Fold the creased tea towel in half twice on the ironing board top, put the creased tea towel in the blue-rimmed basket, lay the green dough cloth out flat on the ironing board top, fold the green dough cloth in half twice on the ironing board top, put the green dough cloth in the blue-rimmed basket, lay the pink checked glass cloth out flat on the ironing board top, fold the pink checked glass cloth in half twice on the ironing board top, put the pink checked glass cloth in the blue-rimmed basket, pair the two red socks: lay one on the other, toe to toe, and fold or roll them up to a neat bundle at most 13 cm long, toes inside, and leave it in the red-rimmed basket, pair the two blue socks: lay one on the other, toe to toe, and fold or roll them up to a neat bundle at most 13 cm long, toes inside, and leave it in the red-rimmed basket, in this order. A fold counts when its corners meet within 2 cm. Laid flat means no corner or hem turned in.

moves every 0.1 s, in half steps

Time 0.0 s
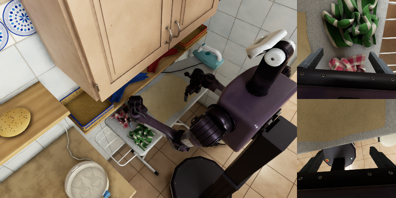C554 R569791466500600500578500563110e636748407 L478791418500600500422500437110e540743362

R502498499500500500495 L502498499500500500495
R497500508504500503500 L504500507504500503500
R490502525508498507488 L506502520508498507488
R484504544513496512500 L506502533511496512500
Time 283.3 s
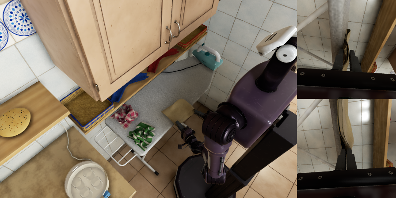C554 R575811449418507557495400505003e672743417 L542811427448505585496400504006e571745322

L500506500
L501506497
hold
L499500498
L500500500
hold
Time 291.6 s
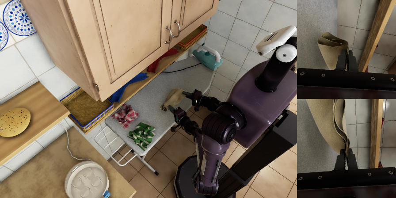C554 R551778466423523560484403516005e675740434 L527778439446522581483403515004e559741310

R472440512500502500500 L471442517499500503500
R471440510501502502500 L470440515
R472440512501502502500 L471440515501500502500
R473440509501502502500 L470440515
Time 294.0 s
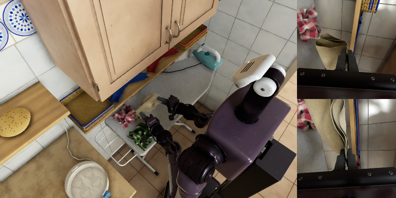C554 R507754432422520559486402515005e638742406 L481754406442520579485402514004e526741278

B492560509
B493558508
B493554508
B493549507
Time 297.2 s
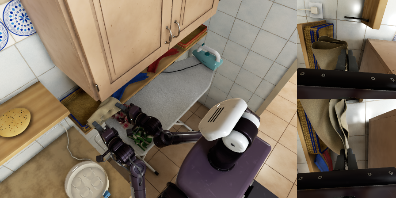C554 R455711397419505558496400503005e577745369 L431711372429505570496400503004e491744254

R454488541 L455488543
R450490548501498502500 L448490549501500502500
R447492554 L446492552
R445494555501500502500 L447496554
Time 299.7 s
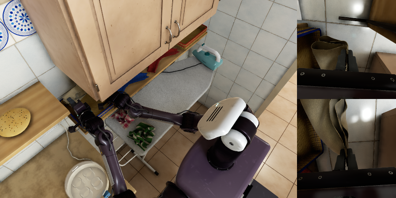C554 R419711431419505558496400503005e549731381 L395711405429505570496400503004e472734288

hold
hold
R498504505496500497500 L498504505496500497500
R491512513495500494500 L492514515493500495500
R485522523491500491500 L485522523491500491500
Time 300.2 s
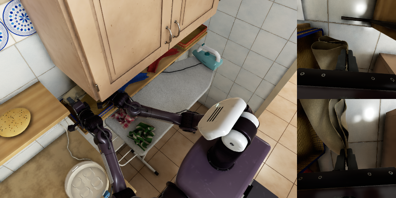C554 R417713433419509558493400506005e548730381 L394713407429510570493400507004e472733290

R482528527489500488500 L482528527489500488500
R485530523489500488500 L485530523489500488500
R491528513487500488500 L492528515489500488500
R500528504486500485500 L500526504486502485500
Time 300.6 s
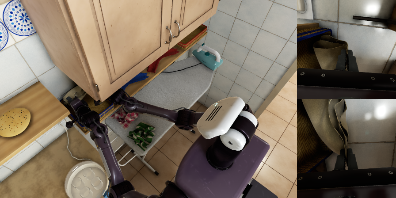C554 R414720438421523557483403515005e543726382 L390720412431523568483403515004e470730296

R505526497485500483500 L505524497483500484500
R509526495484500481500 L508524494482500482500
R508526494482500482500 L508526494484500481500
R508524494482500482500 L510526493484500481500
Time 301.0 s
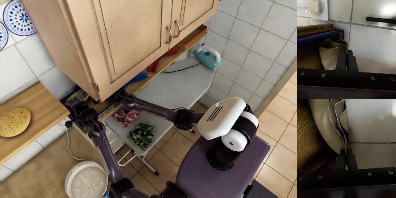C554 R415727437425540553471408527005e541725381 L391727411435540564470409527004e470728298

R512526492483500480500 L512526492483500480500
R515526490483500480500 L512524489481500480500
R516524487482500482500 L513524486482500482500
R519524484482500482500 L517526485484500481500
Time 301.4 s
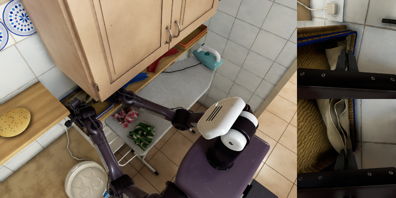C554 R417733434432557546458418539005e539723380 L393733409442558558457418539004e470727301

R521524480483500480500 L522526482484500481500
R524524481484500481500 L523524479482500482500
R525524478485500483500 L525524478483500484500
R529526478486500485500 L528524477486500487500
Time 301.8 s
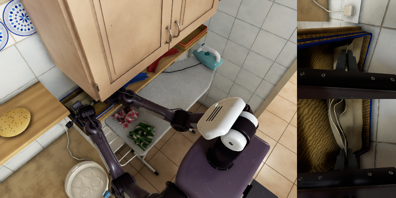C554 R422739430441571538447430548005e538723379 L398739404451571550448430548004e472727303

R530524476489500488500 L529524474489500488500
R530522476490500489500 L529522474490500489500
R530520476491500491500 L530518476491500491500
R526516480492500493500 L526516480494500492500
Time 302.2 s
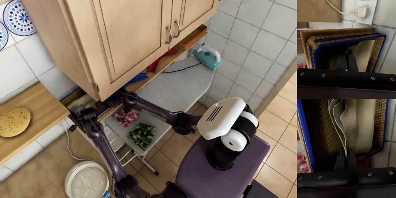C554 R428744424446577533442437552005e540726376 L404743399456578545443437553004e474730302

R518512486495502494500 L518512486495500494500
R512506494 L510510493
R506502499499500498500 L504506495
hold
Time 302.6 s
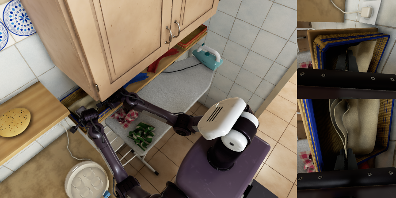C554 R429745423448579532441439554005e540727375 L405744398457579544442438553004e476731301

hold
hold
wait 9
R506490499500500500510 L504500498497500499510
R505482497500500500517 L505494497496500497518
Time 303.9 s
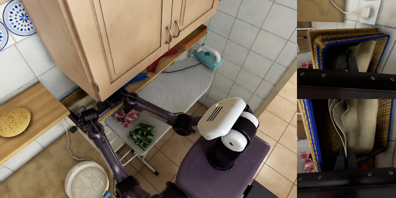C554 R429744423447579532441439554005e540727375 L406744397458579544442439553004e476731301

R506484499 L505492497
R505488497 L505490497
R505492497
hold
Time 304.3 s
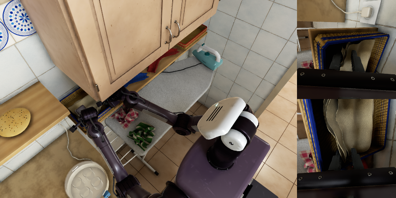C554 R430742423448579532441440554022e540727376 L406743397458580543441440554022e476730302

hold
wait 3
R503498496 L504496500
hold
hold
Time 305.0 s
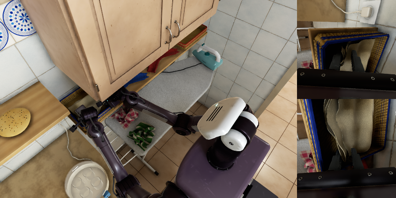C554 R430742423448579532441440554022e540727376 L406742397458580543441440554022e476730302

hold
R509488495 L508490494501500502500
R515478490504500503500 L514480488505500504500
R520470486507500505500 L519470484505500506500
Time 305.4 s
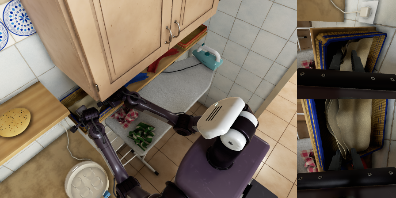C554 R431739421447578533442438553022e541728376 L408740396457578545442438553022e476731300

R520466483509500509500 L520464483509500509500
R517466485512500514500 L518464486514500513500
R514468488516500519500 L513468486516500519500e502518465
R514468488517500520500 L513470486517500520500
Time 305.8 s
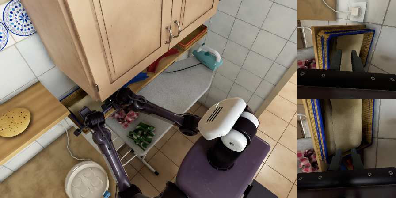C554 R435731418438567541450426545022e548732378 L411732393448568552450426546022e478735293

R518470486516500519500e537514515 L515470486517500520500
R519470484518500518500e539510518 L519470484518500518500
R521472480519500520500 L522472482518500518500
R525476478516500519500 L525478478516500519500
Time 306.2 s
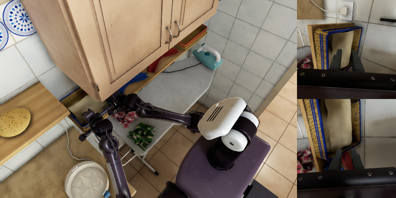C554 R439725414429551549462414535022e558735383 L415726389440552561462414535022e476738281

R527484477515500517504 L527484477515500517504
R528492475512500514500 L528490477512500514500
R529496474509500509500 L531496473509500509500
R530498471508500507500 L533498472508500507500
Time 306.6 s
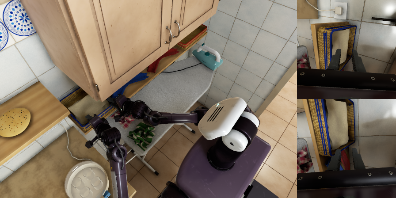C554 R445724409425540553470408527026e568734390 L421725383435541565470409527026e473738268

R534496469506500508500 L535498471506500508500
R536496468506500508500 L536496468507500510500
R536498468508500507504 L536498468507500510504
R531500473507500505500 L531500473505500506500
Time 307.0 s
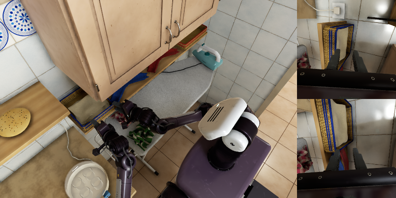C554 R452724402423533554475406522030e573731395 L429724377433533567476405522030e470735257

R523500479505500504500 L523500479505500504500
R514500488 L512500489
hold
L503498501
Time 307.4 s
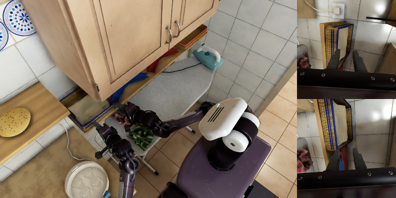C554 R455724400422531555477405521030e574731397 L431725375433531567477405521030e469734254

hold
hold
hold
R503496496
R502496495 L504498500
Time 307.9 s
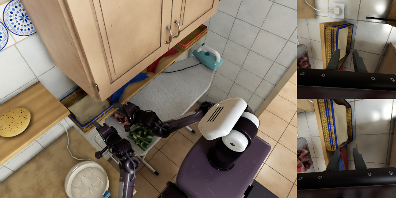C554 R454724400422531555477405521030e574731397 L431724375433531567477405521030e469734254

L504498500
hold
hold
R513512500 L513510498499500498500
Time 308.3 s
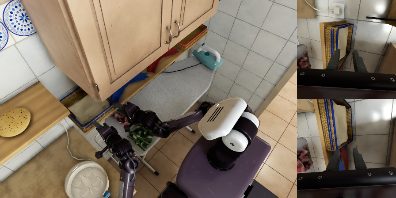C554 R454724400422531555477405521030e574731397 L431725375433531567477405521030e469734255

R527528500499500498507 L524526499497502499507
R538544501497500495500 L538540499496506497500
R548554502499498494513 L544552498495506496513
R553560502499498494500 L548558498494506496500
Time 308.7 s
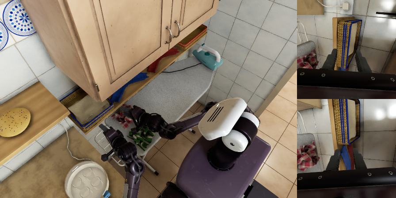C554 R463735401423535554473406521030e583732397 L439735375436535569475406525043e472735253

R553564502498498492518 L552562501494508496505
R550564501498498492500 L549562500494508496500
R550564501498498492507 L549562500494506496507
R550564501497498495500 L549562500495506496500
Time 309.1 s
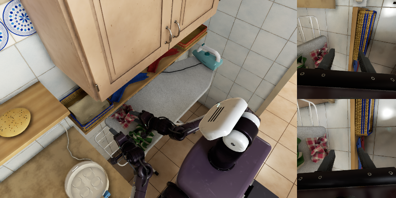C554 R474749401425540552467408523055e596731397 L450749375441540570474408531055e476737251

R550564501497498495507 L551562499495506496508
R553562502497500495500 L552562501495506496500
R553562502497498495508 L553562502495506496507
R553562502497498495500 L553562502494506496500
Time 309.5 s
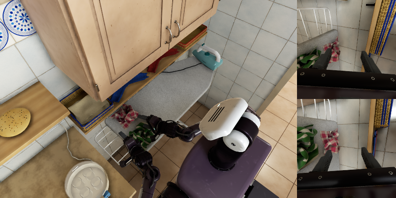C554 R486764402426544550463410524070e608728397 L461763375446544571473410535070e481740251

R553562502497498495508 L553562502494504496508
R552564501495498496500 L552564501496504497500
R549564500495498496507 L549564500496506497508
R546564497497498495500 L548564498495506496500
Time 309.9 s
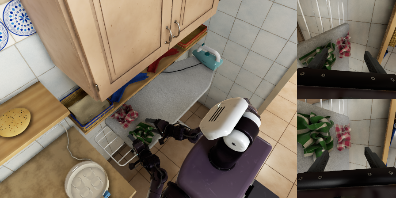C554 R497778403426548548459412526085e616724397 L472778376449548572472412539086e487742252

R545566495497498495505 L546566497495504496504
R544566493497500495500 L542568494494502496500
R541568493497500495504 L543568492494502496504
R540570491496500493500 L541568493495502496500
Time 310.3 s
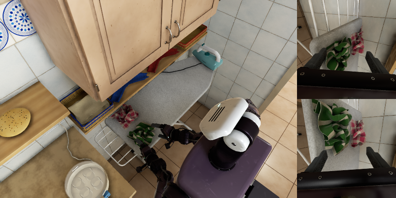C554 R507794402428552546456415528094e619723395 L482794375452553570470415544094e493744254

R538568492496500493506 L538570492495502496506
R537568490497500495500e498510492 L537570490495502496500
R533566490498500496500e494512492 L535566489494502496500
R524552490498500496500 L526552489
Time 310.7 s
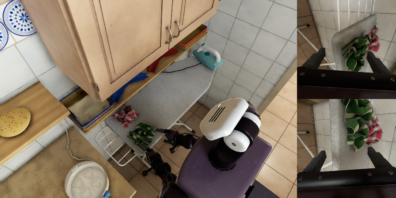C554 R514809400430556545453417530100e619726393 L490809374455557569469418547100e498746257

R518538491498500496500 L519536493
R510520493 L508520494499500498500
L503506496
R501498497
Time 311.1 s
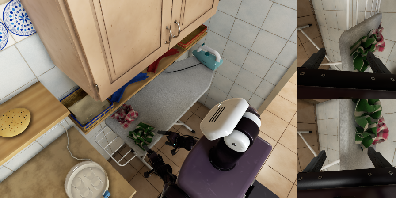C554 R516813400431557544452418530100e619727391 L492813373455557568468418548100e500747258

hold
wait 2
R499498498 L498498496
R497500499 L495498496
hold
